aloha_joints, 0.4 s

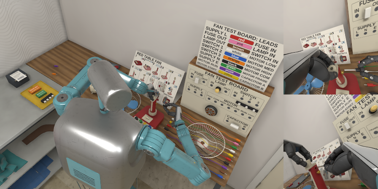R joints 17 50 -40 104 31 15 83, 492 -150 179, 27 95 -17, 92 -20 35, 7, tips 15 34 124, 21 56 125, 5 56 126. L joints 98 10 -99 104 -131 82 -55, 495 -51 216, 11 -32 -94, -95 -32 0, 20, tips 15 -29 124, 21 -63 125, 4 -64 126. Torso joints 349. Base. Camera -472 -423 1281, 64 30 -71, 44 -90 2
[1.716, 0.181, -1.732, 1.811, -2.291, 1.424, -0.960, 0.21, 0.015, -0.029, 0.124, 0.021, -0.063, 0.125, 0.004, -0.064, 0.126, 0.302, 0.878, -0.702, 1.808, 0.540, 0.261, 1.440, 0.07, 0.015, 0.034, 0.124, 0.021, 0.056, 0.125, 0.005, 0.056, 0.126, 0.349, 0.000, 0.000, 0.000]

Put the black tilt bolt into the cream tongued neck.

[1.716, 0.179, -1.732, 1.814, -2.291, 1.427, -0.956, 0.05, 0.016, -0.043, 0.121, 0.021, -0.056, 0.122, 0.004, -0.057, 0.124, 0.269, 0.842, -0.657, 1.847, 0.541, 0.191, 1.397, 0.00, 0.017, 0.050, 0.118, 0.020, 0.045, 0.121, 0.005, 0.049, 0.123, 0.349, 0.000, 0.000, 0.000]
